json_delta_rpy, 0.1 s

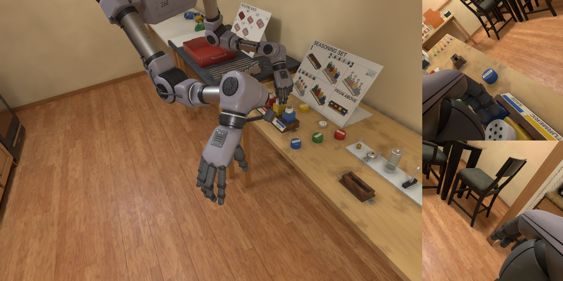R 576 -420 324, 13 -4 -99, -2 -100 3, 96, tips 15 -12 123, 26 105 124, 5 106 125, -16 106 122, -40 102 103. L 372 273 111, 1 0 -100, -71 70 -1, 47, tips 15 -15 124, 23 -77 125, 5 -77 125, -12 -41 60, -27 -39 54. Base. Camera 833 -737 809, -53 55 -64, 79 60 -13

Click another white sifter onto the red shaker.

{"left": {"position": {"x": -0.3, "y": 0.4, "z": 2.0}, "grip": 0.61, "ring": {"ring_x": 0.1, "ring_y": 0.4, "ring_z": 1.9}, "little": {"little_x": 0.1, "little_y": 0.4, "little_z": 1.6}}}
